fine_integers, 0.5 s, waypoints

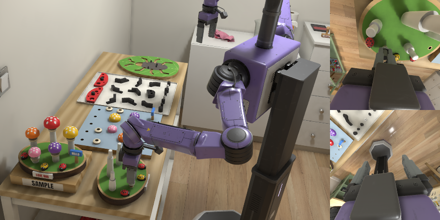R 397 -150 359, 0 0 -100, 0 -100 0, 94. L 203 562 68, 0 0 -100, 49 -87 0, 13. Camera -463 1342 983, 49 -70 -52, -79 -61 8
39651,-15015,35853,-31416,8,-2,9400,20306,56176,6815,-30367,-8043,-9,1290

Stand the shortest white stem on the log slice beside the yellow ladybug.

39661,-15007,35845,-31417,11,1,9400,20314,56190,5826,-30357,-8035,-26,0
